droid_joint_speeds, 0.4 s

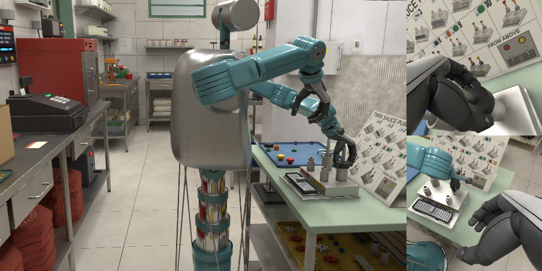R joints 96 107 -73 134 -63 77 -145, 258 -323 334, -35 43 -83, 94 13 -33, 40, tips 15 19 125, 21 74 125, 4 74 125. L joints 70 -19 -87 60 29 -97 105, 476 -122 116, 1 -2 -100, -89 -46 0, 48, tips 15 -15 125, 24 -77 126, 7 -77 126. Torso joints 402. Base. Camera -53 -1414 529, 1 97 -23, 100 -1 0

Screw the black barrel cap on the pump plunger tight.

[0.00, 0.01, -0.01, 0.00, 0.00, 0.00, -0.02, 0.58, 0.000, 0.000, 0.000, 0.000, 0.000, 0.000, 0.000, 0.000, 0.000, 0.12, 0.54, -0.20, 0.77, 0.12, 0.68, -0.85, 0.55, 0.000, -0.010, -0.002, 0.000, 0.005, -0.002, 0.000, 0.003, -0.002, 0.001, 0.000, 0.000, 0.000]
